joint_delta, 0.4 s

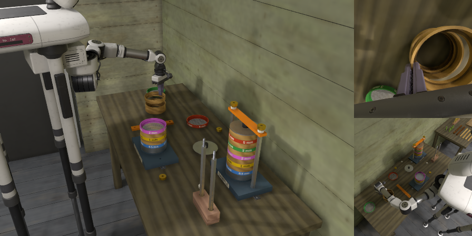R joints -69 94 104 85 84 75 49, 752 261 857, 1 -1 -100, -90 -43 -1, 3. Torso joints 665. Base. Camera -88 -1309 1673, 45 75 -49, 85 -52 0

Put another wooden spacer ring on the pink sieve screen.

R468550471674488510363497 B500500500
